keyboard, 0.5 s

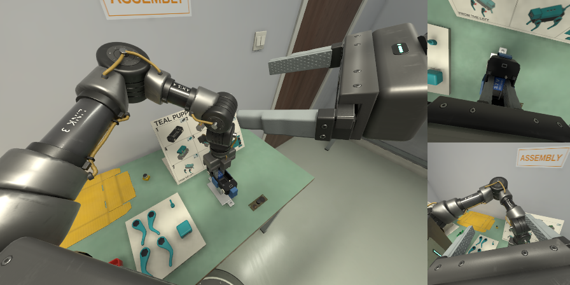R 67 82 189, -80 31 51, 47 -20 86, 110. L 21 493 352, 0 100 1, 82 0 57, 21. Base. Camera 607, 0 68 73, 100 0 0

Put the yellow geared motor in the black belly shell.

L> r3 z15
